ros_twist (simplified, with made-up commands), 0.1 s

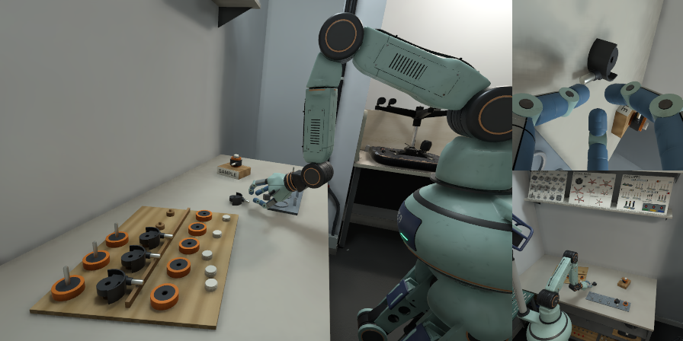R 531 -90 57, 78 -33 -54, 32 -52 79, 18, tips 0 -17 147, 15 8 147, -15 8 146. Base. Camera 340 711 391, 23 -93 -29, -96 -26 9

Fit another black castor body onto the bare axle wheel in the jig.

twist: {linear: {x: 0.027, y: -0.010, z: 0.037}, angular: {x: 0.36, y: 0.27, z: -0.08}}
gripper: {position: 0.033}
thumb: {thumb_x: 0.000, thumb_y: -0.124, thumb_z: 0.002}
index: {index_x: 0.103, index_y: 0.065, index_z: 0.005}
middle: {middle_x: -0.104, middle_y: 0.060, middle_z: 0.000}
cmd_vel: {linear: {x: 0.000, y: 0.000}, angular: {z: 0.00}}
